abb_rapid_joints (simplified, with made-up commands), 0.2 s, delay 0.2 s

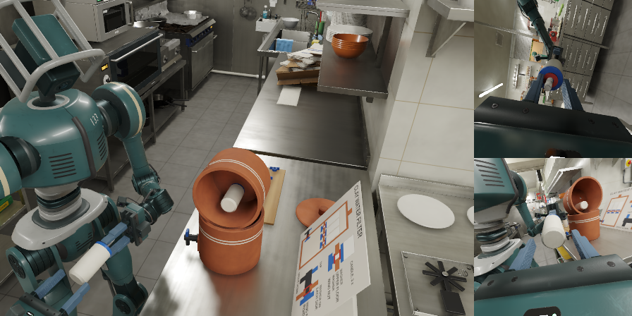R joints 32 78 -75 105 1 72 -133, 295 -211 190, -5 99 14, 100 5 1, 72. L joints -1 12 -32 123 -101 59 -147, 290 -90 202, 0 -100 -8, -1 8 -100, 37. Torso joints 489. Base. Camera 923 -566 919, -42 75 -51, 86 51 4
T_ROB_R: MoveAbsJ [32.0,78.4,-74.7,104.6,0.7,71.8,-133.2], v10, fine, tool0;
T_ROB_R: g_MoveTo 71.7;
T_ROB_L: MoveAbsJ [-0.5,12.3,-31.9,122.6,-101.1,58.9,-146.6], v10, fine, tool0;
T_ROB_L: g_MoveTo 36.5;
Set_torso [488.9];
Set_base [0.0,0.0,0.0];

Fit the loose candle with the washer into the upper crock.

T_ROB_R: MoveAbsJ [32.2,76.6,-74.3,107.3,-0.1,67.9,-132.4], v60, fine, tool0;
T_ROB_L: MoveAbsJ [-0.6,12.3,-31.8,122.5,-100.8,58.8,-146.9], v10, fine, tool0;
T_ROB_L: g_MoveTo 0.3;
